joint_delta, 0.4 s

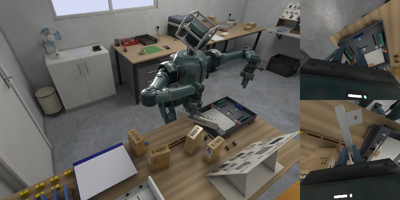R joints 99 54 -94 138 -85 89 52, 301 -173 926, 0 -1 -100, -53 85 -1, 17. L joints 103 83 -84 134 105 -103 -78, 298 313 991, 0 1 -100, 76 -65 0, 35. Torso joints 339. Base. Camera 879 -807 1673, -70 38 -61, 49 87 -2

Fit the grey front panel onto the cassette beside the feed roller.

R496343490437498473856483 L502499502499503498500500 T498 B500500500
